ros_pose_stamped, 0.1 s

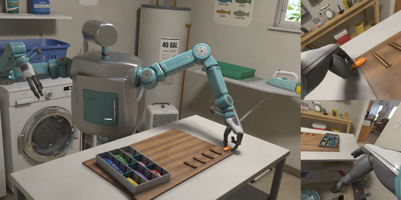R 438 -171 241, -24 41 -88, 87 50 0, 96, tips 15 -12 123, 21 106 124, 4 106 125. L 212 696 22, 22 -13 -97, -50 -86 0, 14, tips 15 -27 124, 16 -68 125, 6 -44 74. Base. Camera 1654 615 674, -93 -21 -31, -24 97 7
right_pose: {position: {x: 0.4384, y: -0.1711, z: 0.2413}, orientation: {x: -0.486, y: -0.839, z: -0.120, w: 0.211}}
right_gripper: {position: 0.0960}
right_thumb: {thumb_x: 0.0150, thumb_y: -0.0120, thumb_z: 0.1231}
right_index: {index_x: 0.0212, index_y: 0.1056, index_z: 0.1243}
right_middle: {middle_x: 0.0040, middle_y: 0.1063, middle_z: 0.1253}
left_pose: {position: {x: 0.2125, y: 0.6957, z: 0.0221}, orientation: {x: 0.957, y: -0.259, z: 0.126, w: 0.034}}
left_gripper: {position: 0.0137}
left_thumb: {thumb_x: 0.0150, thumb_y: -0.0270, thumb_z: 0.1239}
left_index: {index_x: 0.0156, index_y: -0.0676, index_z: 0.1250}
left_middle: {middle_x: 0.0061, middle_y: -0.0438, middle_z: 0.0740}
base: {forward: 0.0000, left: 0.0000, turn_left: 0.000}

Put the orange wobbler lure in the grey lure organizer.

left_pose: {position: {x: 0.2133, y: 0.6961, z: 0.0221}, orientation: {x: 0.955, y: -0.265, z: 0.126, w: 0.035}}
left_gripper: {position: 0.0083}
left_thumb: {thumb_x: 0.0152, thumb_y: -0.0310, thumb_z: 0.1247}
left_index: {index_x: 0.0152, index_y: -0.0636, index_z: 0.1258}
left_middle: {middle_x: 0.0061, middle_y: -0.0435, middle_z: 0.0735}
base: {forward: -0.0001, left: 0.0001, turn_left: 0.000}
